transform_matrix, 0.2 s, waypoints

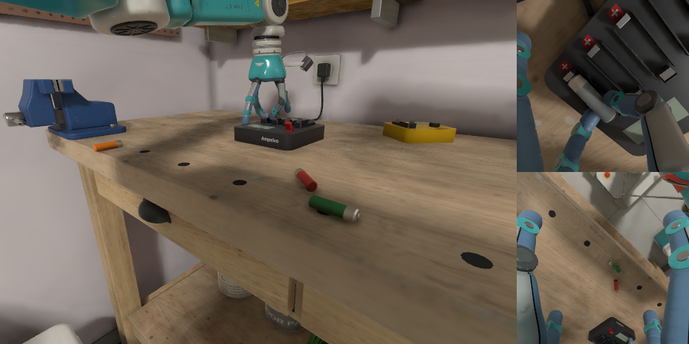R 289 23 1151, 0 0 -100, 0 100 0, 126, tips 0 -73 123, 72 0 123, 0 72 123, -72 0 123. L 626 444 927, 7 0 -100, 3 -100 0, 10, tips 0 11 123, 80 0 120, 0 -13 122, -79 0 120. Head 41 20. Camera 148 61 1006, 71 62 -34, 65 -76 0
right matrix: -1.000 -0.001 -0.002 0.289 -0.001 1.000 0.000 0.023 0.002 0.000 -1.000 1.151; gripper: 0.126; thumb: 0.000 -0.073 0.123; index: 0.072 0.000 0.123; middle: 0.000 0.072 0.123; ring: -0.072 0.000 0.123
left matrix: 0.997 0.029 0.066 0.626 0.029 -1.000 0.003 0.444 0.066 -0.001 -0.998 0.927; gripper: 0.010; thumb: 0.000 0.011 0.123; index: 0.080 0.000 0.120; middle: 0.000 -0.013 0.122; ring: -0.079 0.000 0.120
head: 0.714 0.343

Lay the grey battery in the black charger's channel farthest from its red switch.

right matrix: -1.000 -0.001 -0.002 0.290 -0.001 1.000 0.000 0.023 0.002 0.000 -1.000 1.151
left matrix: 0.997 0.030 0.066 0.626 0.030 -1.000 0.002 0.444 0.066 0.000 -0.998 0.926; gripper: 0.012; thumb: 0.000 0.013 0.123; middle: 0.000 -0.015 0.122
